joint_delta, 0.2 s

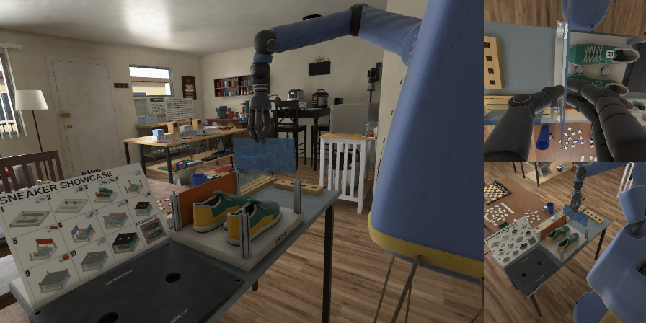R joints 125 43 -121 117 -71 23 67, 674 -229 325, -4 7 -100, -7 99 8, 0, tips 0 -11 176, 15 9 178, -15 9 177. Torso joints 740. Base. Camera 54 610 476, 64 -74 -23, -76 -65 -4

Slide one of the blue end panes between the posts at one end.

R500503499500499499497500t500521489i500482492m500484493 B500500500
